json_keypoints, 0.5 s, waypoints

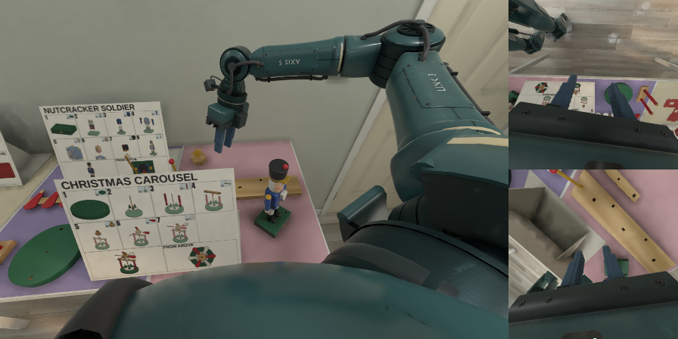R 487 -202 266, 4 27 -96, 42 -88 -23, 32. L 285 338 378, 1 -1 -100, 64 76 0, 55. Base. Head -34 47. Camera 96 -44 606, 57 -38 -73, -56 -83 0
{"right": {"points": [482.2, -234.7, 381.0, 475.6, -179.3, 271.6, 497.8, -225.3, 259.5]}, "left": {"points": [283.6, 338.5, 498.2, 308.9, 366.2, 378.3, 260.9, 309.1, 378.2]}, "base": [0.0, 0.0, 0.000], "head": [-0.590, 0.816]}

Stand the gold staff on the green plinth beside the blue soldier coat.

{"right": {"points": [510.8, -216.4, 363.7, 521.4, -152.3, 259.5, 513.9, -201.1, 241.9]}, "left": {"points": [283.8, 338.6, 498.0, 309.1, 366.3, 378.0, 261.0, 309.2, 377.9]}, "head": [-0.587, 0.816]}
